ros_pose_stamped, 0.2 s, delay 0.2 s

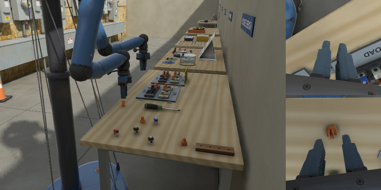R 223 -103 69, 1 0 -100, 42 91 0, 32. L 500 338 97, 0 1 -100, 97 26 0, 14. Base. Camera -138 -1402 564, 32 88 -34, 94 -34 0
right_pose: {position: {x: 0.2226, y: -0.1031, z: 0.0686}, orientation: {x: 0.214, y: 0.977, z: 0.001, w: 0.003}}
right_gripper: {position: 0.0320}
left_pose: {position: {x: 0.4999, y: 0.3384, z: 0.0973}, orientation: {x: -0.610, y: -0.793, z: -0.003, w: 0.001}}
left_gripper: {position: 0.0144}
base: {forward: 0.0000, left: 0.0000, turn_left: 0.000}

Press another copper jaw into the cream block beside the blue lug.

right_pose: {position: {x: 0.2154, y: -0.1057, z: 0.0594}, orientation: {x: 0.213, y: 0.977, z: 0.001, w: 0.002}}
left_pose: {position: {x: 0.5006, y: 0.3386, z: 0.0968}, orientation: {x: -0.610, y: -0.793, z: -0.003, w: 0.002}}
